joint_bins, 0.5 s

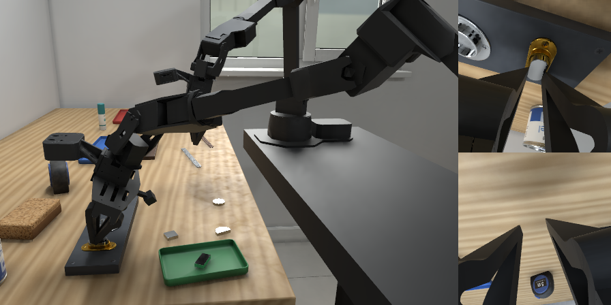R joints 45 9 106 -9 54 46, 375 -197 117, 23 4 -97, -6 100 3, 24. L joints 43 49 58 -17 51 48, 550 70 40, 43 -10 -90, 7 99 -8, 14. Camera 435 616 338, -16 -94 -30, -99 16 2

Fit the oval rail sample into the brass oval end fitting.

128 128 128 128 128 128 93 129 129 126 126 130 129 127
